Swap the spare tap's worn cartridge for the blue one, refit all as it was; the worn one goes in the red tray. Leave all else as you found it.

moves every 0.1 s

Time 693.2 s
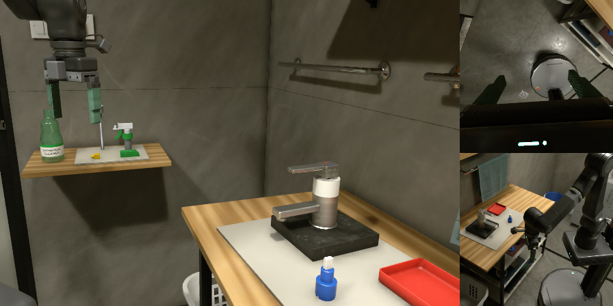C515 R417538449500600500588500452110e403425376

R500499499
R507500498
R517501498500501500460
R530503498500503500460
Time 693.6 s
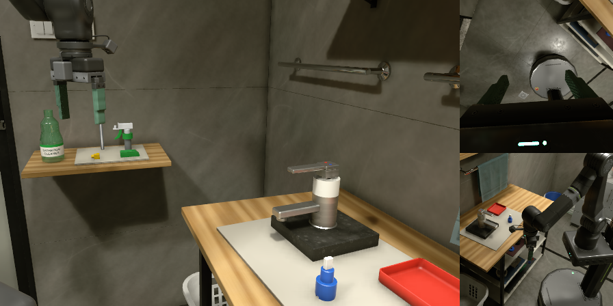C515 R422539449500600500587500451089e404425377

R542504497500504500460
R550505496500506500471
R552505496500507500500
R551504496500507500500
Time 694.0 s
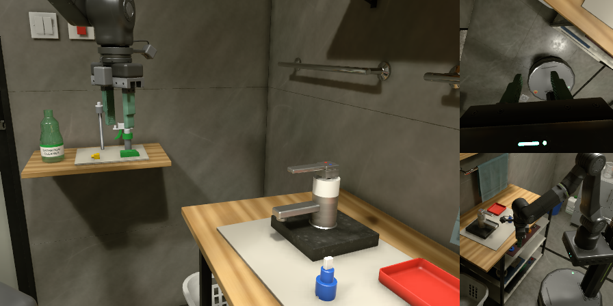C515 R444541448499600499582500443049e412427380

R551504496500508499500
R552505496500508499500
R552505496501508499500
R551505497501508499500
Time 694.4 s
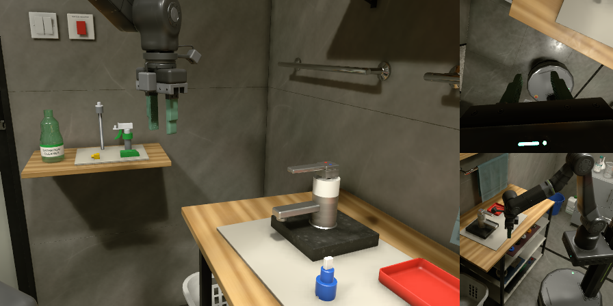C515 R467543447500600500575500433049e422430385

R551505496500508499500
R551505496500508500500
R551505496500508500500
R551505496500508499500
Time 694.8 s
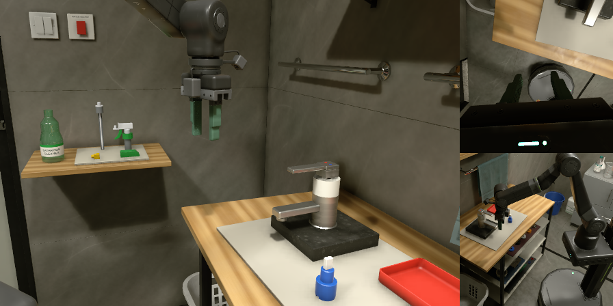C515 R490546446499600500566500425049e434436389

R551505497500508499500
R550505497500508499500
R550505497500508499500
R550505496500507500500
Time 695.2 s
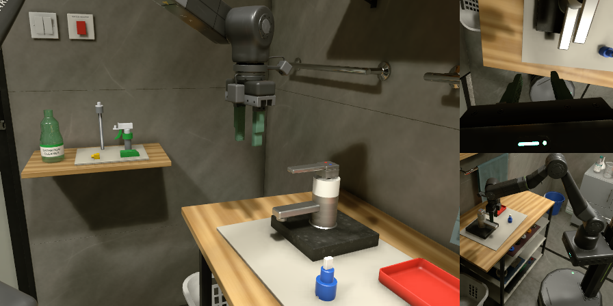C515 R512549445500600500556500417049e448444393

R551505496500507500500
R551506497501508499500
R550506497501508499500
R550506496500507499500
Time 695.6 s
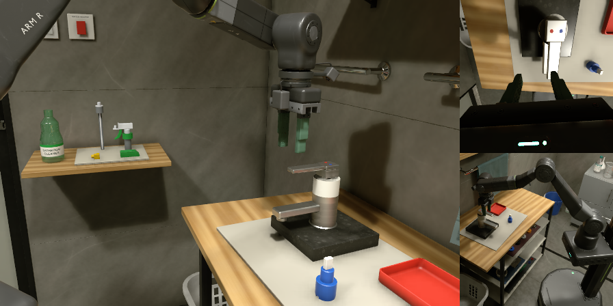C515 R535551443500600500546500411049e462455396

R549507496500506499500
R542507497500504500500
R531506498500503500500
R517504499
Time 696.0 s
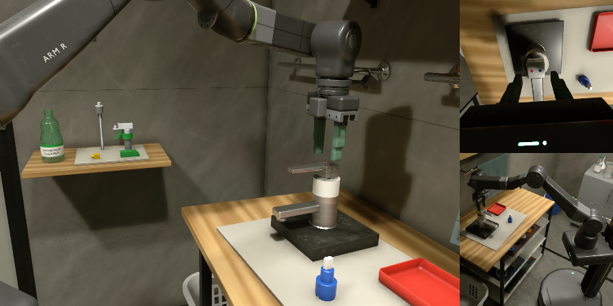C515 R552555442499600500541500409049e474470398

R506501499
hold
R498498500
hold
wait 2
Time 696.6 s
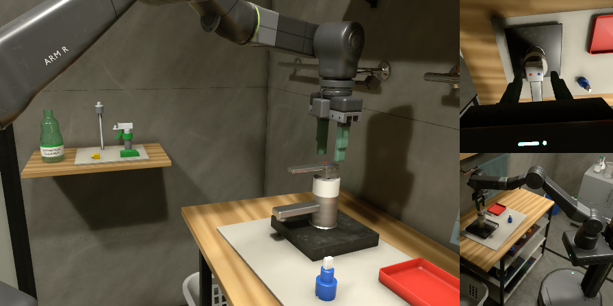C515 R553555442500600500541500409049e475472398

R497498500
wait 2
R499499499
hold
R499500499
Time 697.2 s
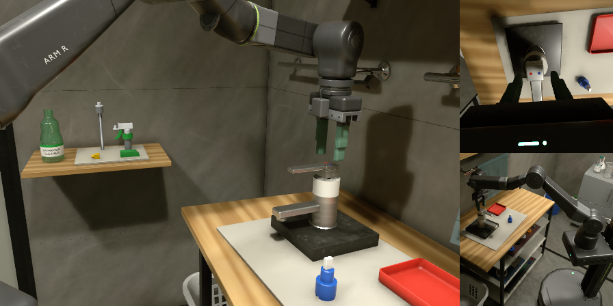C515 R553555442500600500541500409049e475471398

R498506500
R498512501
R498515501
R499515500
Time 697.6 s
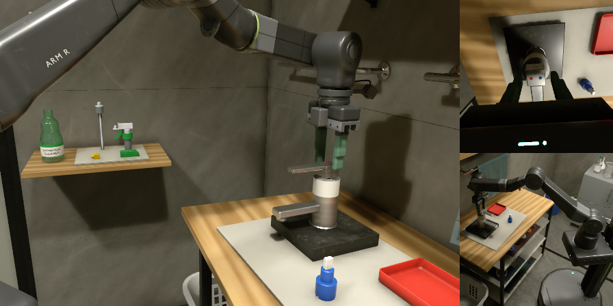C515 R553560443500600500541500409049e476473399

R499513500
R499510500
R498506499
R498503499
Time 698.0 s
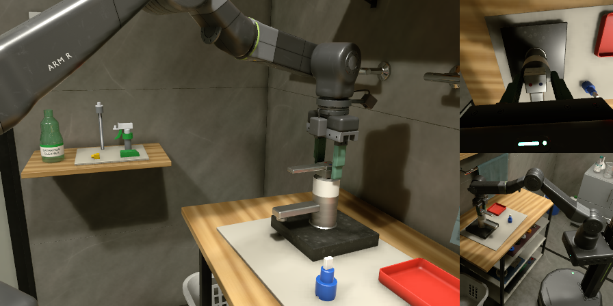C515 R553565443500600500541500409049e476475400

hold
hold
R499499500500500499460
R499499500500500499460
R499498500500500500460
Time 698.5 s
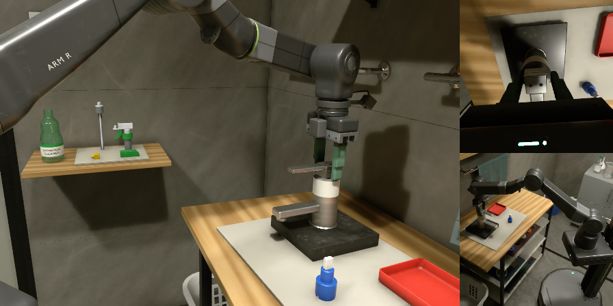C515 R553565443500600500541500409041e476475400

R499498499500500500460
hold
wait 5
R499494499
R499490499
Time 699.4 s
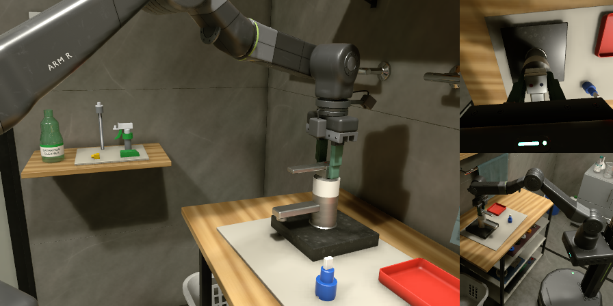C515 R553565443500600500541500409034e476475400

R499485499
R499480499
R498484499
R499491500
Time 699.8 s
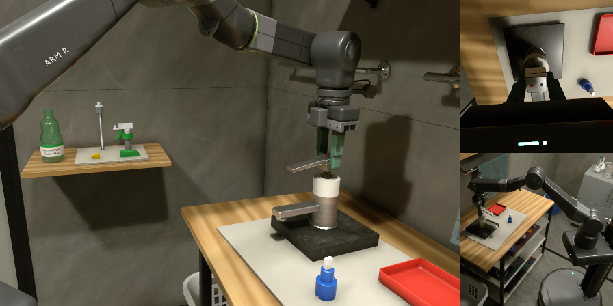C515 R553560443500600500541500409034e475472399

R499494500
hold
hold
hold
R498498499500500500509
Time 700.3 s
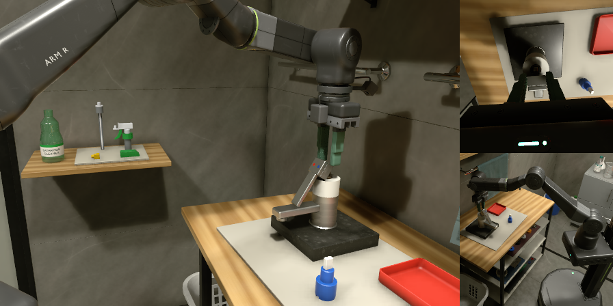C515 R553558443500600500541500409033e475472399

hold
R499499500
R499499500
R498500499
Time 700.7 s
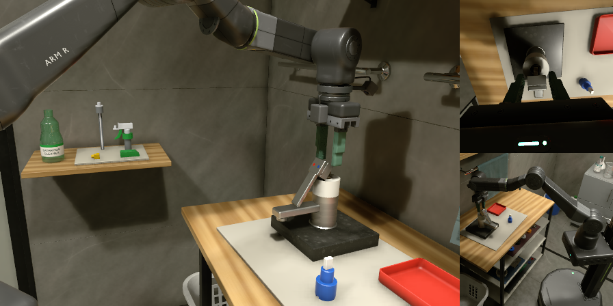C515 R553558443500600500541500409042e475472399

R495504498
R491508496
R490509496
R491508496
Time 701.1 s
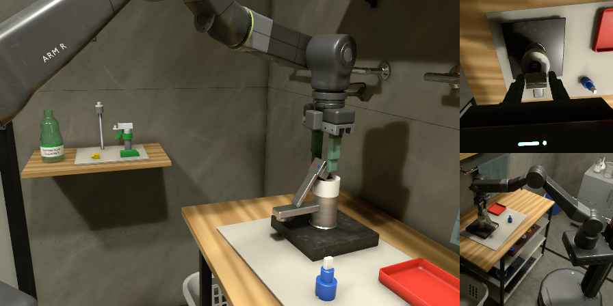C515 R550561441500600500541500409042e474470398

R493507497
R495504498
hold
R498499500
R498499500500500500460
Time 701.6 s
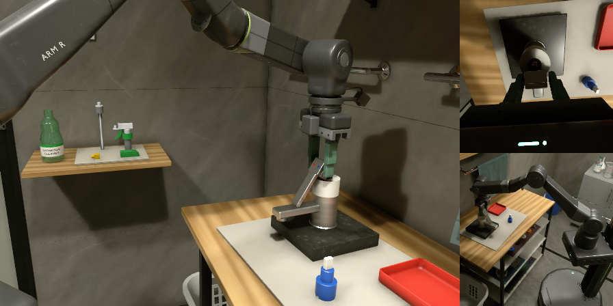C515 R548563441500600500541500409042e473469398

R498499500500500500460
R499499499500500500460
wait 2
R499499500500500500490
R499499500500500500490
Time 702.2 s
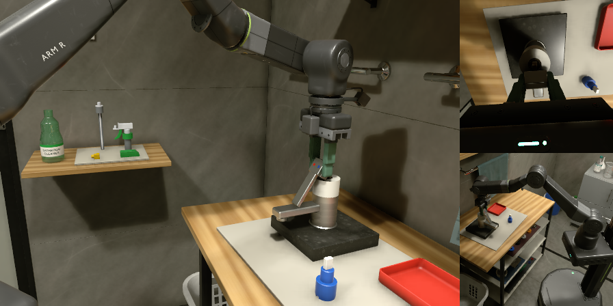C515 R548563441500600500541500409034e473469398

R498499500501500500490
hold
R499499499500500500500
hold
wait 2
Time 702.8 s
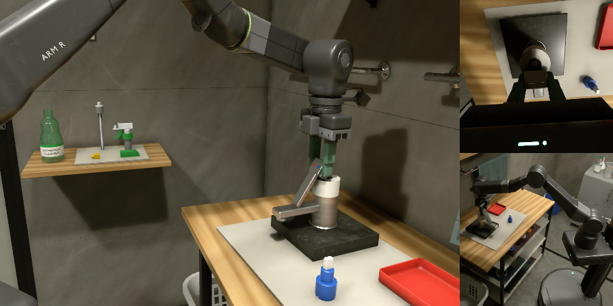C515 R548563441500600500541500409034e474469398

R498489500
R499479499
R501477494500500500500
R503485487499500502500
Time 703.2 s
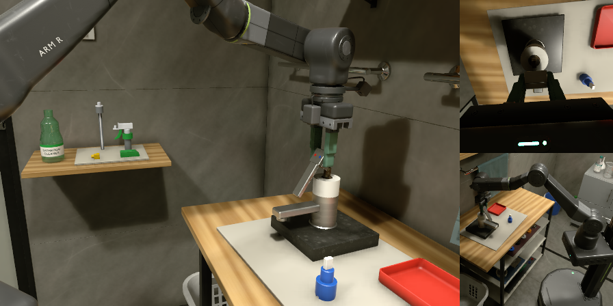C515 R549557440500600500541500409034e473467396

R507500476498500504500
R510515466497500505500
R512525462497500506500
R512530462497500506500
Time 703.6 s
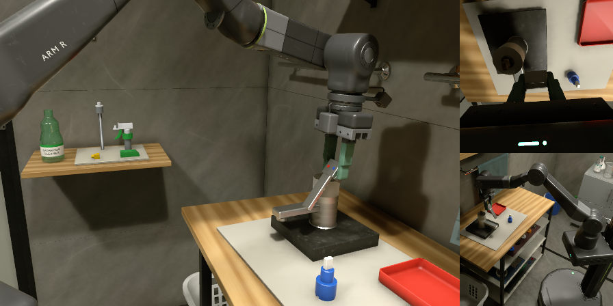C515 R553562427492600496541500409034e479470392

R511533464497501506500
R510535467497501506500
R507536474498500505500
R505534481498500504500
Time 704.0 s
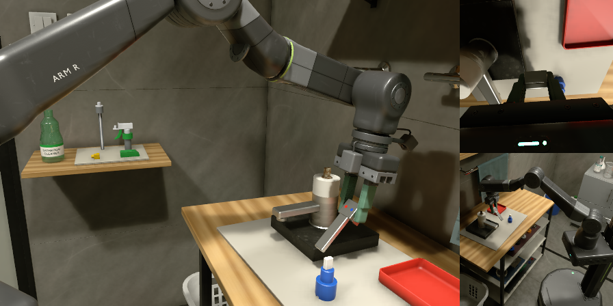C515 R558578413483598493540500408034e488481388

R502528489
R500521497
R502514501
R506510503
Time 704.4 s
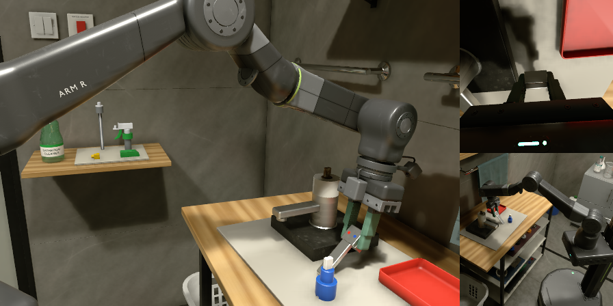C515 R559588410480598491540500408034e492489389

R508513503
R508514503
R506514503
R505515502
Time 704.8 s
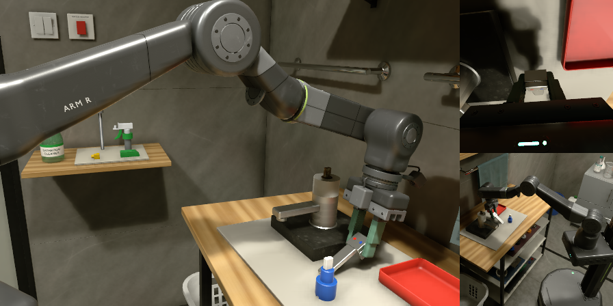C515 R563593412480598491540500408034e494497390

R504516502
R503516501
R501511501
R500506500501500499515
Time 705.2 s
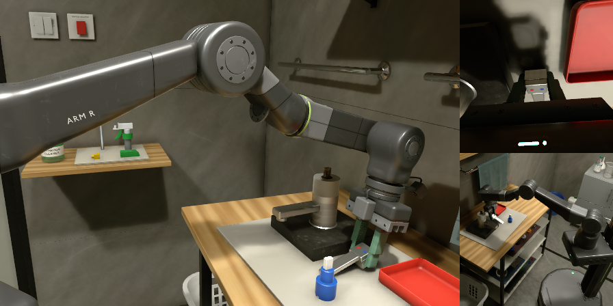C515 R565599412480598491540500408034e496504390

R499503500
hold
hold
hold
